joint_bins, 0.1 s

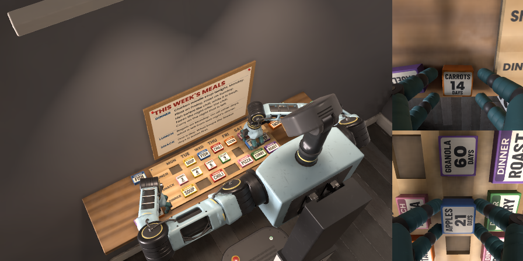R joints 45 31 -66 107 -127 98 66, 400 -84 40, -1 0 -100, -100 0 1, 36, tips 19 -25 130, 19 27 131, -19 27 131, -19 -26 131. L joints 48 98 -79 117 -100 60 -69, 319 435 34, 0 0 -100, -4 -100 0, 49, tips 19 32 131, 19 -32 131, -19 -32 131, -19 32 131. Torso joints 814. Base. Camera -305 565 1461, 51 -27 -82, -50 -87 -3

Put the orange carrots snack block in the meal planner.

127 128 127 127 127 127 128 49 128 128 128 128 128 128 128 128 128 128 128 128 127 127 127 127 126 126 129 112 128 128 128 128 128 128 128 128 128 128 128 128 128 128 128 128
